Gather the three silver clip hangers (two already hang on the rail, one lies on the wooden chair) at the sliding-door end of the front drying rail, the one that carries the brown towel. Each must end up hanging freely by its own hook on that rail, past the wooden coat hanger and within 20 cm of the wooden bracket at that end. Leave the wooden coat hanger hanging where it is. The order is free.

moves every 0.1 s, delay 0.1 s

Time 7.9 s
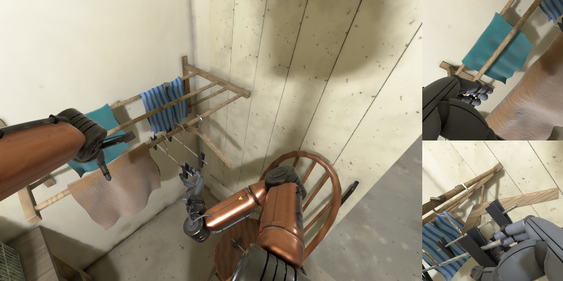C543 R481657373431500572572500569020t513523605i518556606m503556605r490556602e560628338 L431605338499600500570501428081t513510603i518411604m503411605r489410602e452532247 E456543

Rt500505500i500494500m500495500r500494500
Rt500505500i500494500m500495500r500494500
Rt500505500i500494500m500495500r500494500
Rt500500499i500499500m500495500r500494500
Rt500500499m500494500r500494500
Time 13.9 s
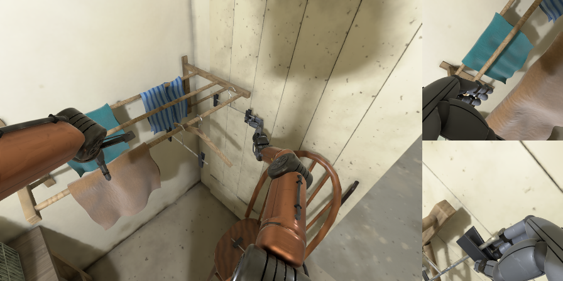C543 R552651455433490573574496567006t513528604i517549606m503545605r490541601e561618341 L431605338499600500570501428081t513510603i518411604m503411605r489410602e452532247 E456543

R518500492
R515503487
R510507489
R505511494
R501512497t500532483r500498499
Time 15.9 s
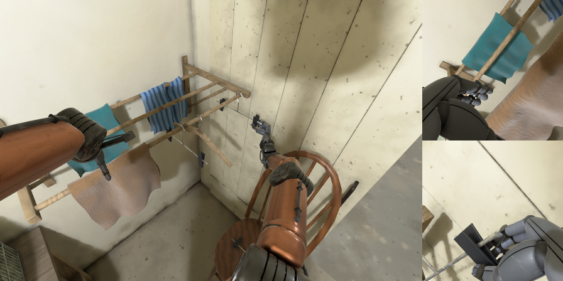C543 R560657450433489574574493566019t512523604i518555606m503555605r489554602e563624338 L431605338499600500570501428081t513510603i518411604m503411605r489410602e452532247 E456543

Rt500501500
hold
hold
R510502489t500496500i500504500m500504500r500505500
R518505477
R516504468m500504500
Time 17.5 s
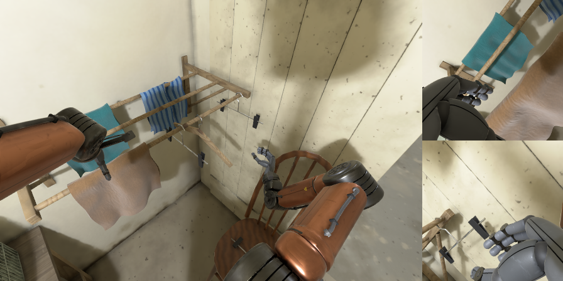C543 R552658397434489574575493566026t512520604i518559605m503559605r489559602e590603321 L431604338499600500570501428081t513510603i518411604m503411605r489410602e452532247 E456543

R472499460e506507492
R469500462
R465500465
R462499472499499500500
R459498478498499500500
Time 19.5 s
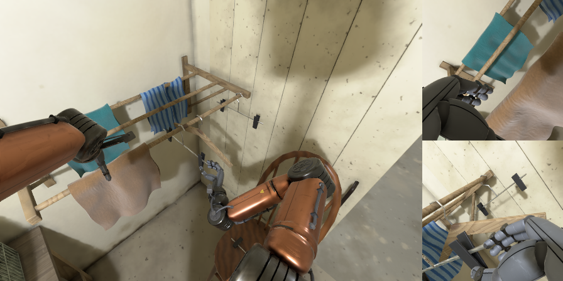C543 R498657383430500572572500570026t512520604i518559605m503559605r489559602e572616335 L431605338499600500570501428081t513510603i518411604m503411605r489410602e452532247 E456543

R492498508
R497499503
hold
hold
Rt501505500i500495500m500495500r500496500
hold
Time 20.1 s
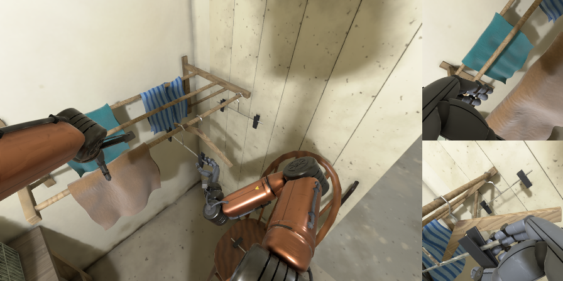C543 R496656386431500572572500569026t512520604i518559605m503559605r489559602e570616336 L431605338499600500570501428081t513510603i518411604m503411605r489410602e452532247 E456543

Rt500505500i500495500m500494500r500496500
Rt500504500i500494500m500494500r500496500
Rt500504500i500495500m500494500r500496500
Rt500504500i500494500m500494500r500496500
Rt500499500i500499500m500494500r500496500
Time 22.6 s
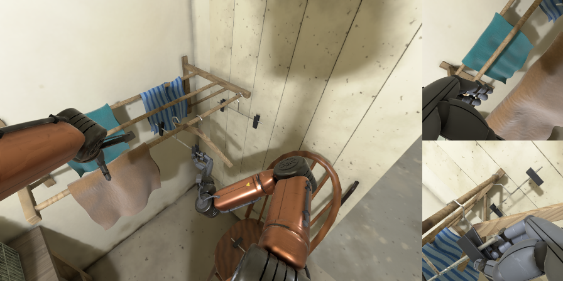C543 R489653392432488572572500569006t514529604i517549606m503546605r489541602e564620339 L431605338499600500570501428081t513510603i518411604m503411605r489410602e452532247 E456543

R497546496
R502550492
R505550491e492533488
R510545494
R516540500
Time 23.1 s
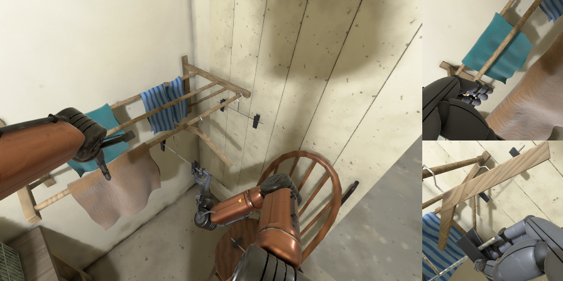C543 R489680390431488572572500569006t514529604i517549606m503546605r489541602e557639334 L431605338499600500570501428081t513510603i518411604m503411605r489410602e452532246 E456543

R523528510
R528518520
R534508529
R538502535
R539500537
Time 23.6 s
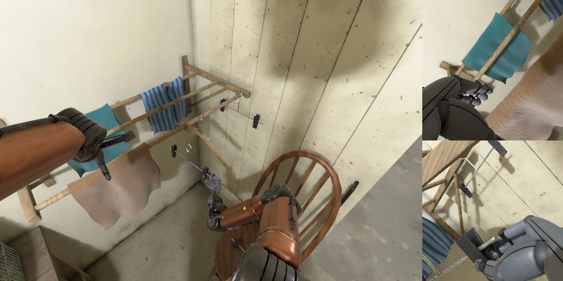C543 R504691400431488572572500569006t514529604i517549606m503546605r489541602e559640333 L431605338499600500570501428081t513510603i518411604m503411605r489410602e452532247 E456543

R538499537t500530485i499478489
R538497537
R536495536
R532488534
R527480532i498480490m500492496
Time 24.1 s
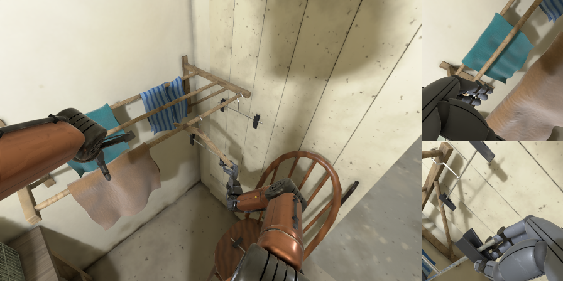C543 R524690420431488572572500569006t513528604i519549606m504546605r489542602e561636334 L431605338499600500570501428081t513510603i518411604m503411605r489410602e452532247 E456543

R523471531
R519464530500500500500
R516459528
R515458526i500479489
R514458522
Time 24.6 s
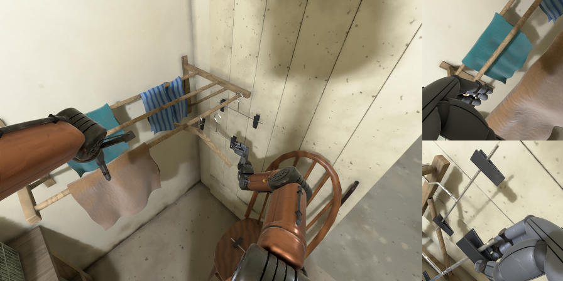C543 R535674435431489572572500569006t512529604i516549605m502546605r489542602e563626337 L431605338499600500570501428081t513510603i518411604m503411605r489410602e452532247 E456543

R514458519
R514459516i498480491
R513462513
R508476507
R503491502
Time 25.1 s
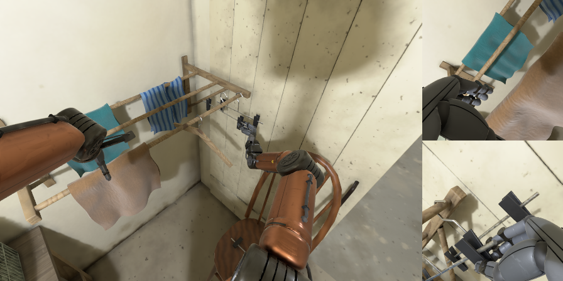C543 R542651446431489572572500569006t512528604i517548606m502546605r489543602e567610339 L431605338499600500570501428081t513510603i518411604m503411605r489410602e452532247 E456543

hold
hold
R509500493e509500495
R517500487501500500500e516498490
R518501485
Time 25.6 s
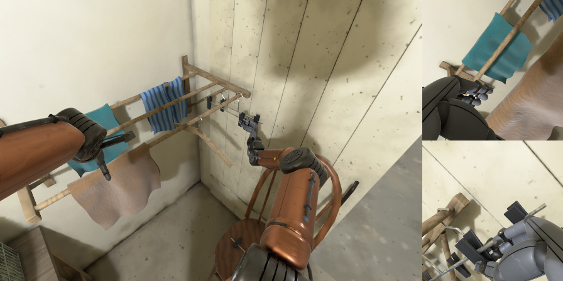C543 R544650445431489572572500569006t512528604i517548606m502546605r489543602e569609338 L431605338499600500570501428081t513510603i518411604m503411605r489410602e452532246 E456543

R515504487501501500500
R510507491501501500500
R504510495
R502512498
R501511498i499480490m501493497r501495498
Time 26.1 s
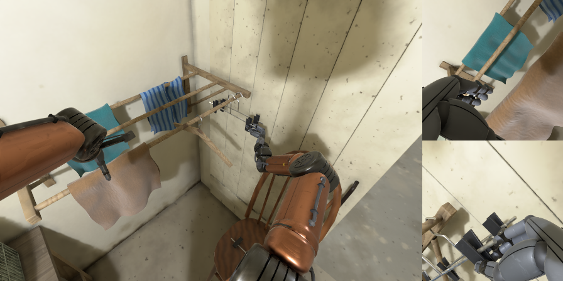C543 R551654439432488572573499568006t512528604i517548606m502546605r489543602e573611335 L431605338499600500570501428081t513510603i518411604m503411605r489410602e452532246 E456543

R500506499
hold
hold
hold
Rt500517494i499490496m501496498r501497499
Rt500501500i500499500m500499500r500499500
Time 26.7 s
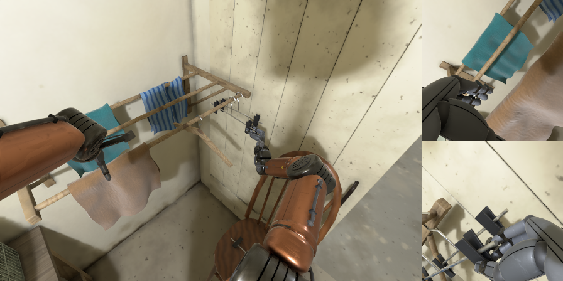C543 R551657439432488572573499568006t512528604i518548606m502546605r489543602e572613335 L431605338499600500570501428081t513510603i518411604m503411605r489410602e452532247 E456543

Rt500498500i500502500m500502500r500502500
Rt500497500i500504500m499504500r500503499
Rt500496499i500506499m500509499r500513500
Ri500506500m500507500r500511500
Rt500499500i500503500m501505500
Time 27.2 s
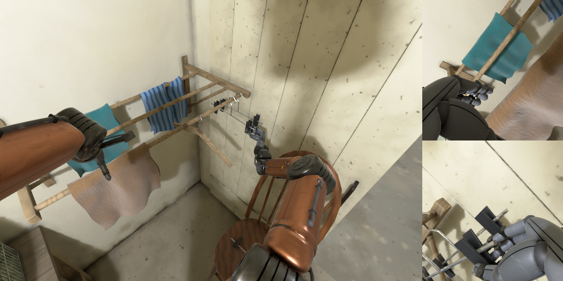C543 R551657439432488572573499568018t512523604i518554605m502553605r489553602e572613335 L431605338499600500570501428081t513510603i518411604m503411605r489410602e452532247 E456543

Rt501501500r501502500
R506501494t501500500i500501500m501502500r501502500
R515505484
R524509474
R530512468
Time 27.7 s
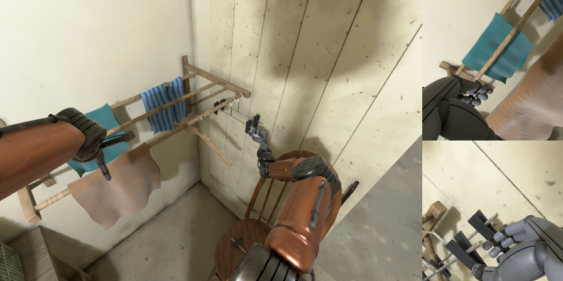C543 R557659433432488572573499568021t513523604i518556605m503556605r490556602e577612332 L431605338499600500570501428081t513510603i518411604m503411605r489410602e452532246 E456543

R525510474
R512505487
hold
hold
hold
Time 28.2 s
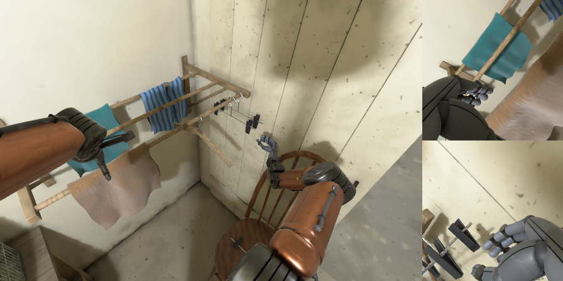C543 R564662426432488572573499568021t513522604i518556605m503556605r490556602e581612328 L431605338499600500570501428081t513510603i518411604m503411605r489410602e452532246 E456543

Rt500499500i500502500
Rt500492502i499510502m500494497r500496498
Rt499481502i497521501m501484482r501484487
Rt500473500i496527499m501482468r502476469
Rt500475497i496522496m501489466r502483461
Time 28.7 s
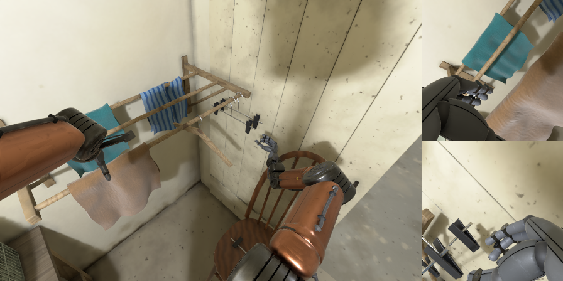C543 R563662426432488572573499568040t512505606i516576607m504541587r491540588e581612328 L431605338499600500570501428081t513510603i518411604m503411605r489410602e452532247 E456543

Ri498513497m501496476r501495471
Ri498504498m501499491r500502485
Ri499503499m500499495r500500493
Rr500500496
Rm500500498
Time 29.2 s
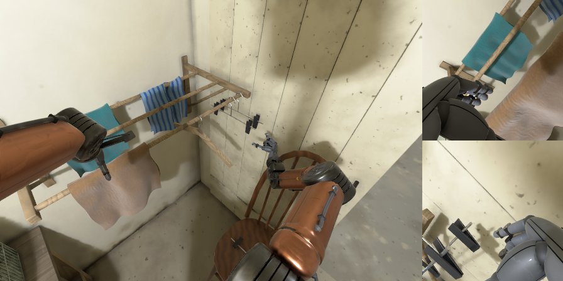C543 R563662426432488572573499568059t512490603i513588604m505536563r492534556e581612329 L431604338499600500570501428081t513510603i518411604m503411605r489410602e452532247 E456543

Rr500500499
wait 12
R492512501493497503500t501508500i500492500
R484524502487495506500t501514496i500488496
R480529502484495508500t500516489i500488492
R480530502484495508500t499513488i500488487
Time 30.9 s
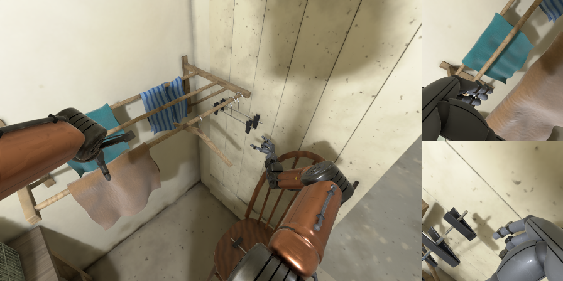C543 R559669427429493570569512571044t513500602i513578603m505536562r492534555e579613330 L431604338499600500570501428081t513510603i518411604m503411605r489410602e452532247 E456543

R481531500483495507500t500511491i500490491
R481530498483496506500t500502499i500499500
R482529497483496506500t501508498i501494500m500500498r500500499
R482530495483497506500t500502499i500498498m500501500r500500501
R483530494483498505500i500499496m500500501
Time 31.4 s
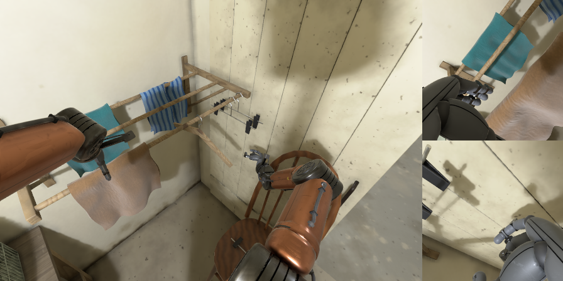C543 R549684426424503565561540569028t513512592i513568595m505536562r492534555e575615333 L431604338499600500570501428081t513510603i518411604m503411605r489410602e452532247 E456543

R483530492482498505500i500500498m500500501r500500501
R484529491482499504500i500499500e494505503
R485529489482500504500e495506502
R485528488482500503500e494506503
R486528487482500502500
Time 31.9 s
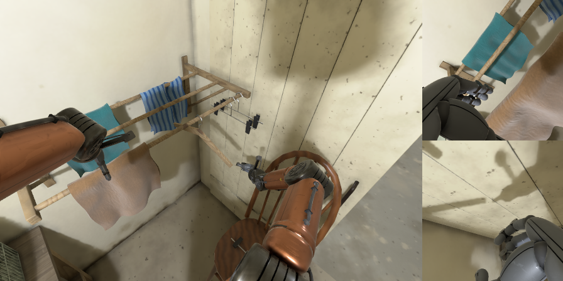C543 R541701422422517560555566552024t513514591i513565591m505537562r492534556e572618335 L431605338499600500570501428081t513510603i518411604m503411605r489410602e452532247 E456543

R488528485482501502500
R489527483481502501500
R490526482481503500500
R491525481482503500500
R493525480482503499500
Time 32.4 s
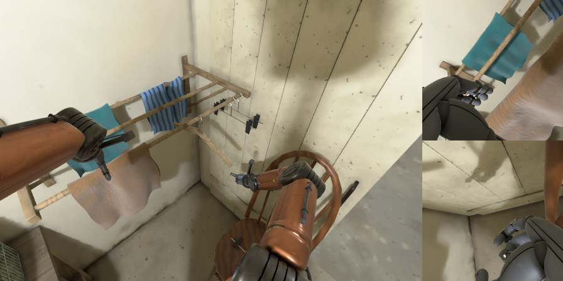C543 R534718412423536553554581522024t513514591i513565592m505537562r492534556e567622336 L431604338499600500570501428081t513510603i518411604m503411605r489410602e452532247 E456543

R494523480482504497500
R495522479482504496500
R496520478483505496500
R498519476483505495500
R499517477484505494500
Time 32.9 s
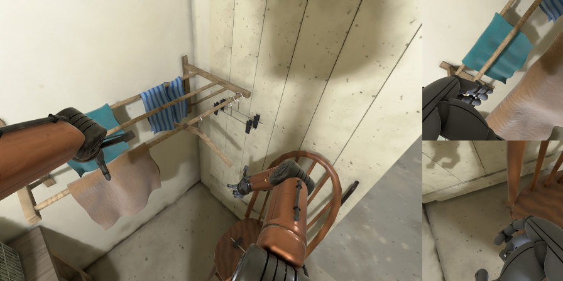C543 R531731400430557544559580490024t513514591i513565592m505537562r492534556e560623340 L431604338499600500570501428081t513510603i518411604m503411605r489410602e452532246 E456543

R501516476484506493500
R502514476484506492500
R503512476485506492500
R504510476485506491500
R505508476486506489500
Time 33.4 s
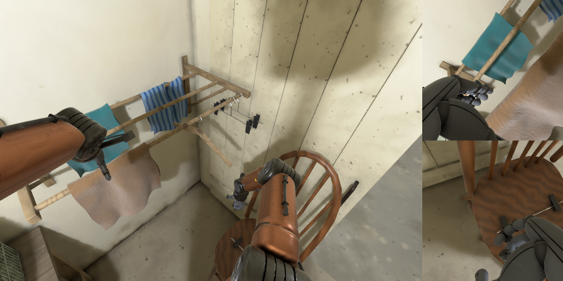C543 R532739388442575533565567464024t513514591i513565592m505537562r492534556e554624342 L431604338499600500570501428081t513510603i518411604m503411605r489410602e452532246 E456543

R506506477487506489500
R507504478488506488500
R508503478488506487500e480502504
R509500478489506486500
R509498480490506486500
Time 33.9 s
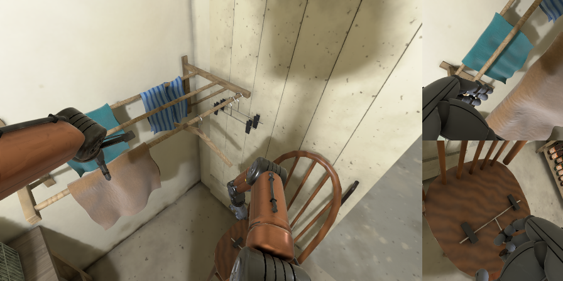C543 R537743374466592517571537441024t513514591i513565592m505537562r492534556e543625345 L431604338499600500570501428081t513510603i518411604m503411605r489410602e452532247 E456543

R509496481490506485500
R510495481491506485500
R510493482492506484500
R509493484493505485500
R506495490495503491500
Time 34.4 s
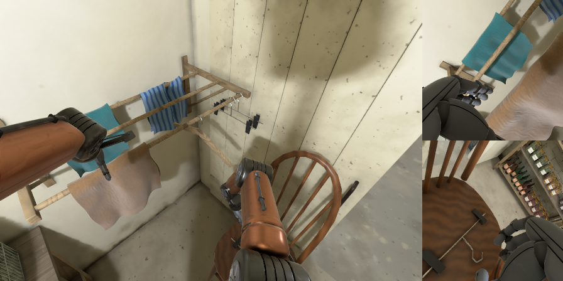C543 R543741364494600503570506429024t513514591i513565592m505537562r492534556e535626345 L431604338499600500570501428081t513510603i518411604m503411605r489410602e452532247 E456543

hold
hold
hold
hold
R499502500
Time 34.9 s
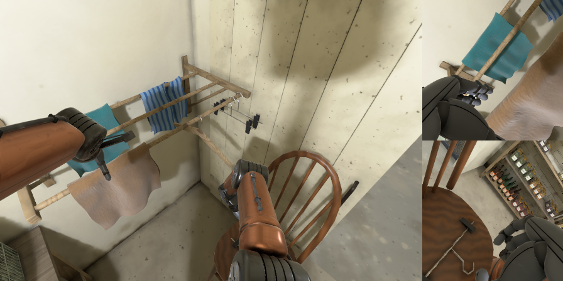C543 R545740362500600500569500427024t513514591i513565592m505537562r492534556e534627345 L431604338499600500570501428081t513510603i518411604m503411605r489410602e452532247 E456543

R500504500e498504500 L500499500e500503498
R500506500e498506501 Le500506497
R500508500e499507501 Le499508497
R500509500e500509500 Le499509496
R500511500e500512500 Le499510496
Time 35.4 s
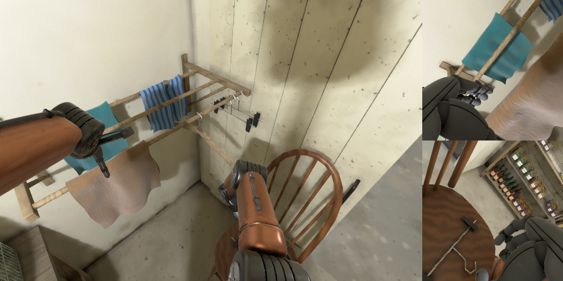C543 R545740362499600500569500427024t513514591i513565592m505537562r492534556e533627345 L431601338499600500570501428081t513510603i518411604m503411605r489410602e452531245 E456543

R500513500e500514500 Le499512496
R500515500e500515500 Le499514496
R500517499e500517500 Le499516496
R500518500e500518500 Le499517496
R500519500e500519500 L500498500e499518496
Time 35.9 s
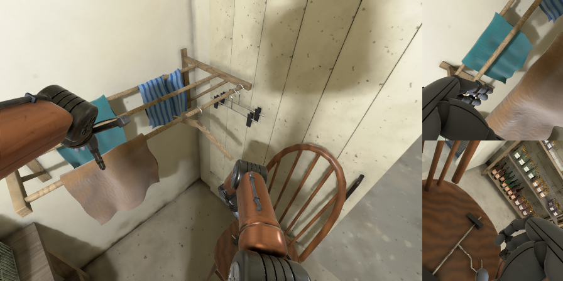C543 R545740362500600500569500427024t513514591i513565592m505537562r492534556e533627345 L431592338499600500570501428081t513510603i518411604m503411605r489410602e451530243 E456543

R500520500e500520500 Le499519497
R500521500e500521500 Le500519497
R500521500e500521500 Le500519498
R500521499e500522499 L500499500e500520498
R500522499e500523499 Le500520499
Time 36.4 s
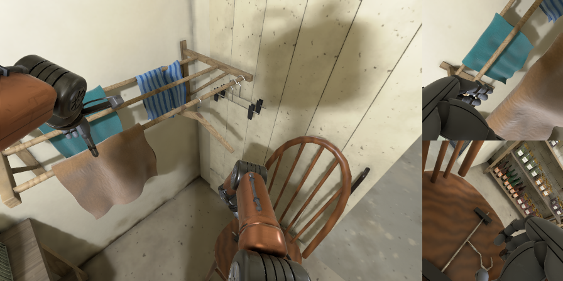C543 R545741362500600500569500427024t513514591i513565592m505537562r492534556e533628345 L431580338499600500570500428081t513510603i518411604m503411605r489410602e451530242 E456543

R500522500e500523499 Le500520500
R500522500e500523499 Le500520500
R500522500e500523499 Le501521501
R500521500e500521500 Le501521502
R500520500e500520500 L500500500e501522502
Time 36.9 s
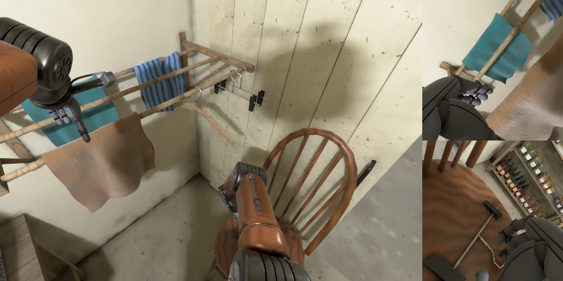C543 R545742362500600500569500427024t513514591i513565592m505537562r492534556e533629345 L431569338499600500570500428081t513510603i518411604m503411605r489410602e451530242 E456543

R500518500e500518501 Le501522503
R500517500e500517501 Le501522504
R500516500e500516501 L500500500e502522505
R500515499e501514502 Le502522506
R500513500e501513501 Le501519505
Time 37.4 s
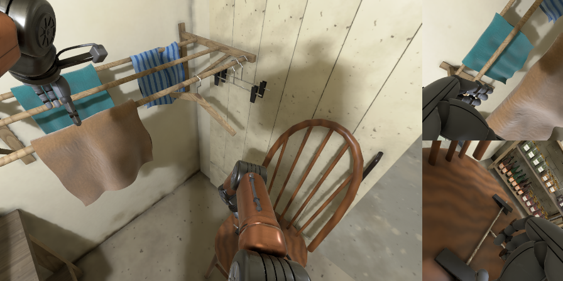C543 R545740362500600500569500427024t513514591i513565592m505537562r492534556e534627345 L431558338500600500570500428081t513510603i518411604m503411605r489410602e452531244 E456543

R500511500e500512500 Le501515504
R500509500e500510500 Le501511503
R500508499e500508500
R500506500
R500503500 L500501500
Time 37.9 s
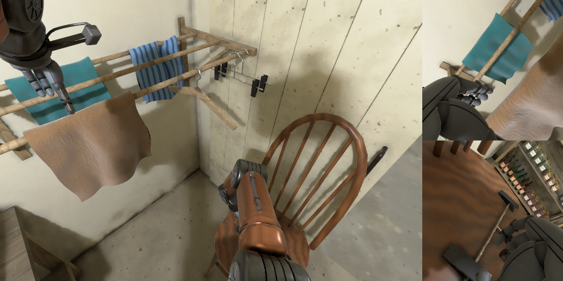C543 R545740362500600500569500427024t513514591i513565592m505537562r492534556e534627345 L431553338500600500570500428081t513510603i518411604m503411605r489410602e452532246 E456543

hold
hold
R500502501
R499511505500499499500
R498519508
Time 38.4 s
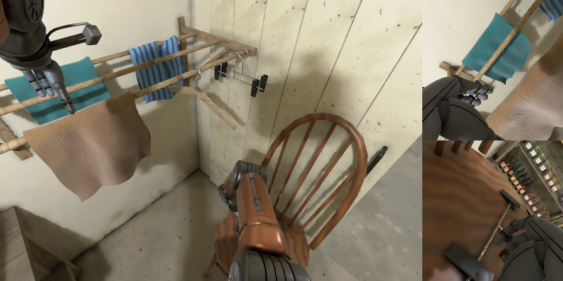C543 R544742363500600500569500428024t513514591i513565592m505537562r492534556e533630344 L431554338500600500570500428081t513510603i518411604m503411605r489410602e452532246 E456543

R498522505500499500500
R500519502
R501511500
R500504500
hold
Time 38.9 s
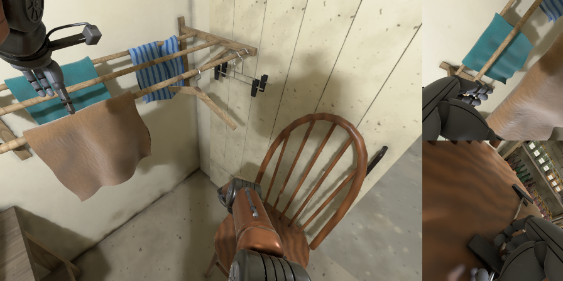C543 R544750365500600500570500428024t513514591i513565592m505537562r492534556e530642339 L431554338500600500570500428081t513510603i518411604m503411605r489410602e452532246 E456543

hold
hold
R500502500
R500504500
R500505499
R500505499
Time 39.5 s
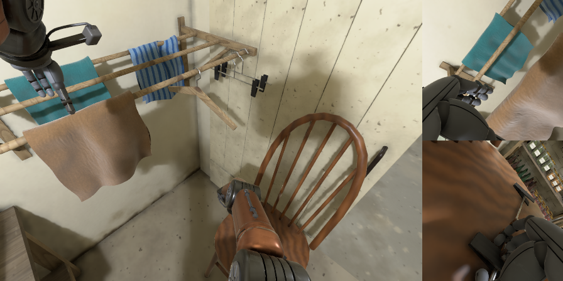C543 R544751365500600500570500428024t513514591i513565591m505537562r492534556e530644338 L431554338500600500570500428081t513510603i518411604m503411605r489410602e452532246 E456543

R500499500
hold
hold
hold
hold
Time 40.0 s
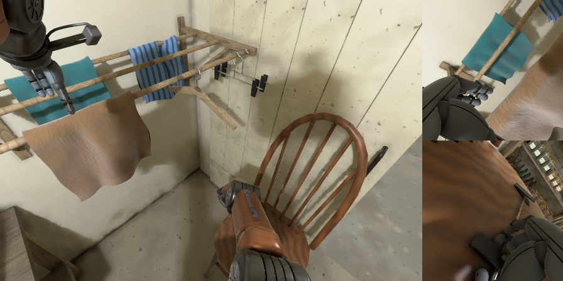C543 R544751365500600500570500428024t513514591i513565591m505537562r492534556e530644338 L431554338500600500570500428081t513510603i518411604m503411605r489410602e452532246 E456543

hold
Rt501505500i501495500
hold
Ri501495500
Ri500495500
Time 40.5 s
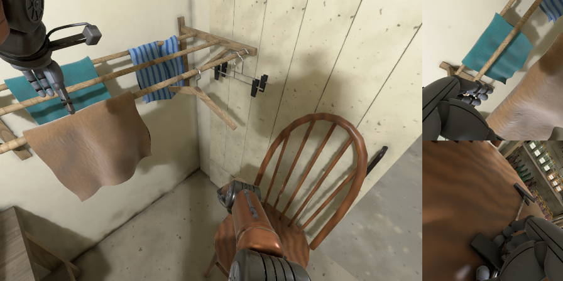C543 R544751365500600500570500428018t514518591i514560592m505537562r492534556e530644338 L431554338500600500570500428081t513510603i518411604m503411605r489410602e452532246 E456543

Rt500501500i500495500
Rt500502500i500495500
Rt500503500i500495500
Rt501504500i501495500
Rt501504500i501495500
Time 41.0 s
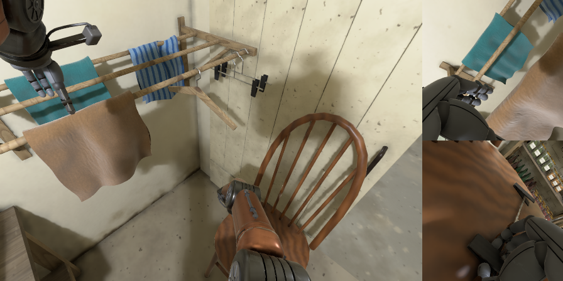C543 R544751365500600500570500428011t514521591i515553592m505537562r492534556e530644338 L431554338500600500570500428081t513510603i518411604m503411605r489410602e452532246 E456543

Rt500501499i500498499
Rt500508496i501492495m500500498r500500498
R500501500t501516493i503486491m500500497
Rt502519491i504483489r500500497
R500501499t502518491m500500497
Rt502519490i504481488r500500498
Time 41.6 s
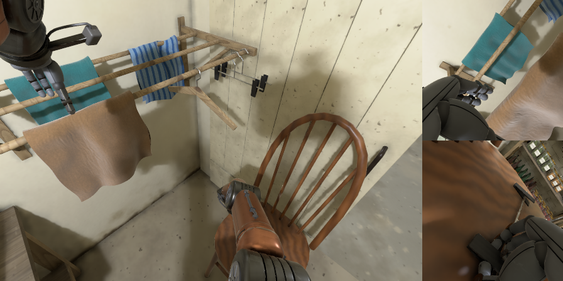C543 R544751365500600500570500428009t514523591i515553592m505537558r492534553e530644338 L431554338500600500570500428081t513510603i518411604m503411605r489410602e452532246 E456543

Rm500500497r500500498
Rr500500498
hold
Rm500500498r500500498
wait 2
R501497499m500501498r500501498
R501491500
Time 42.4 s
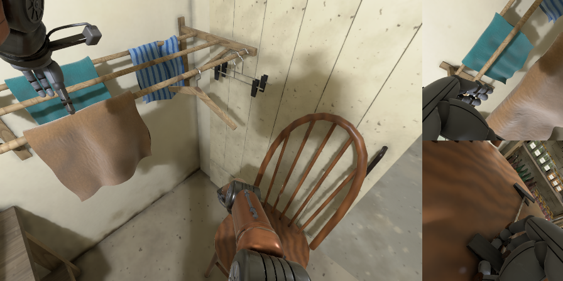C543 R544751365500600500570500428009t515523591i515553592m505537555r492534549e530644338 L431554338500600500570500428081t513510603i518411604m503411605r489410602e452532246 E456543

R500483501
R499476502
R500469504501501500500i504480487r500501499
R500464507503503501500
R500465511506506503500
